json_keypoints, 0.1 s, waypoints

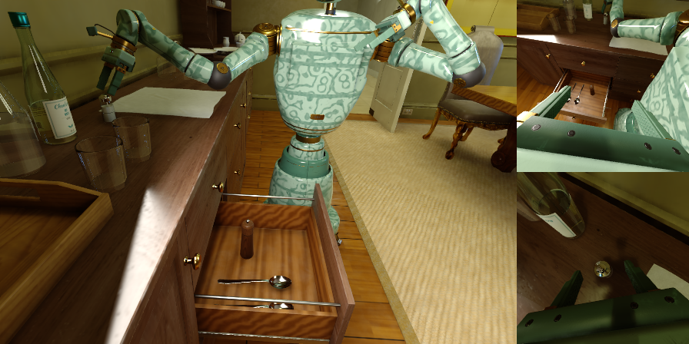R 465 -719 631, 40 -37 -84, -67 -74 1, 76. L 331 83 778, 15 -77 -62, -99 -7 -15, 110. Camera 1293 -225 833, -87 -1 -49, -4 100 4
{"right": {"points": [417.7, -675.4, 732.1, 497.4, -683.9, 630.9, 433.5, -755.0, 631.6]}, "left": {"points": [313.5, 175.3, 852.6, 267.1, 79.0, 767.7, 395.3, 87.6, 787.5]}}

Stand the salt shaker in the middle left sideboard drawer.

{"right": {"points": [428.3, -684.4, 687.7, 508.8, -692.8, 587.0, 444.7, -763.7, 587.1]}, "left": {"points": [313.0, 175.5, 852.4, 266.7, 79.2, 767.5, 394.9, 87.8, 787.3]}}
